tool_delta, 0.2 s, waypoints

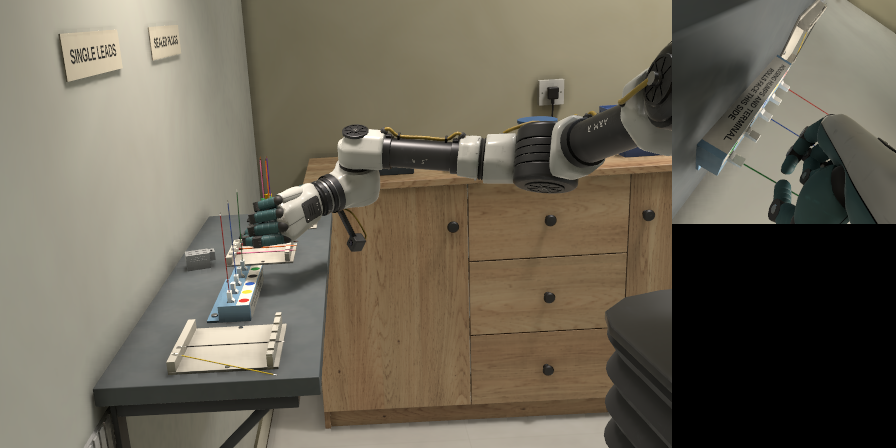R -175 333 1121, -98 18 6, -5 5 -100, 0, tips 17 36 106, 18 58 108, 7 44 65, -10 42 58, -22 41 52. Base. Camera 1267, -2 28 96, 100 7 0

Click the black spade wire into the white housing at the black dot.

R511514489496520500502t500499500i500502500m499500506r500499505l501499505 B500500500
